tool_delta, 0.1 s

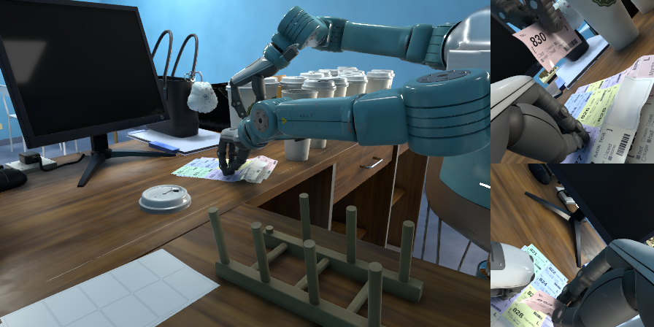R 2 158 846, -3 100 0, -96 -3 27, 0, tips 16 32 124, 21 46 124, 4 45 125. L -33 268 794, -21 94 28, 56 35 -75, 0, tips 14 -47 122, 22 -47 125, 5 -48 124. Camera 1242, 0 30 95, 100 0 0

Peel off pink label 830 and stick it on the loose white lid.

R499501487500500500500t500504499i500497499m500499499 L498504506499500500500t507471483i496524486m499511494
